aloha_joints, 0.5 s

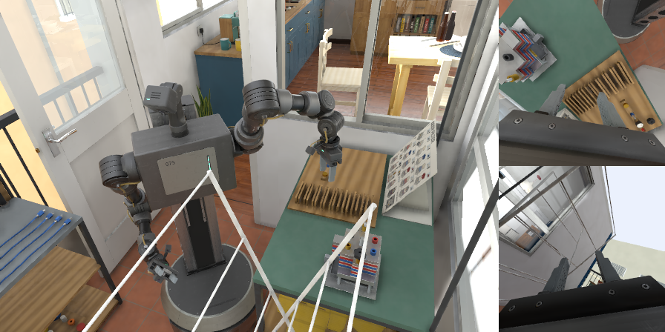R joints -33 -4 0 109 -21 47 116, 344 -174 785, 81 19 56, -31 -67 68, 50. L joints 140 -9 96 127 58 38 -129, 323 477 1048, 1 0 -100, -100 5 -1, 60. Torso joints 624. Base. Camera 1220 -90 1862, -77 23 -59, 33 94 -6
[2.435, -0.154, 1.684, 2.222, 1.016, 0.665, -2.258, 0.55, -0.582, -0.063, 0.001, 1.894, -0.369, 0.820, 2.019, 0.46, 0.624, 0.000, 0.000, 0.000]

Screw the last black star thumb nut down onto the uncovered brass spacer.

[2.427, 0.021, 1.518, 2.381, 0.887, 0.567, -2.292, 0.55, -0.581, -0.063, 0.001, 1.893, -0.369, 0.820, 2.019, 0.46, 0.624, 0.000, 0.000, 0.000]
